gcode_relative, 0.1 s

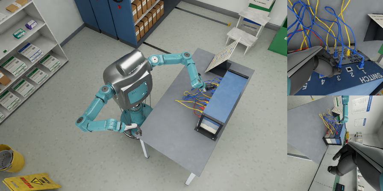R 514 -270 1190, 65 0 -76, 1 100 1, 14, tips 15 26 124, 15 68 126, 6 44 74. L 527 546 1012, 50 86 -9, 1 10 99, 1, tips 17 -36 125, 16 -59 126, 6 -45 63. Base. Camera 990 -452 2526, -45 27 -85, 62 78 -9

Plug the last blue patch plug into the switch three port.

T2 G91 G1 X0.2 Y-0.8 Z0.0 A0.0 B0.0 C0.0 S0.2
T2 M100 (thumb) 0.1 -2.0 0.0
T2 M100 (index) 0.1 1.2 -0.1
